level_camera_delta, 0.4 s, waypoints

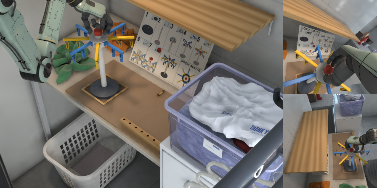R -222 1080 1582, 0 100 0, 100 0 3, 42, tips 19 26 148, 31 87 150, 8 87 150, -13 48 75. Camera 1437, -2 68 73, 100 3 0

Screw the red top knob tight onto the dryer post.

R501500500500467500499t500501500i500499500m500499500r500500504
